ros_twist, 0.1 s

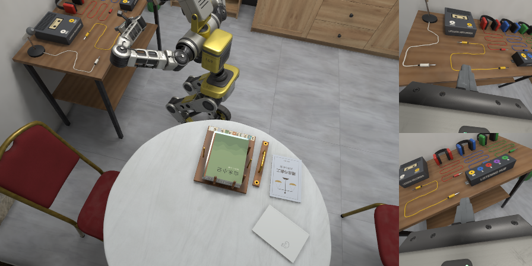R 503 -158 200, 85 0 -53, 0 -100 0, 0. L 502 162 198, 85 0 -53, 0 -100 1, 0. Base. Camera -535 1109 1269, 22 -46 -86, -87 -49 4

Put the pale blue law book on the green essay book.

right_twist: {linear: {x: 0.000, y: 0.000, z: 0.000}, angular: {x: 0.00, y: 0.00, z: 0.00}}
right_gripper: {position: 0.000}
left_twist: {linear: {x: 0.000, y: 0.000, z: 0.000}, angular: {x: 0.00, y: 0.00, z: 0.00}}
left_gripper: {position: 0.000}
cmd_vel: {linear: {x: -0.199, y: -0.001}, angular: {z: 0.14}}
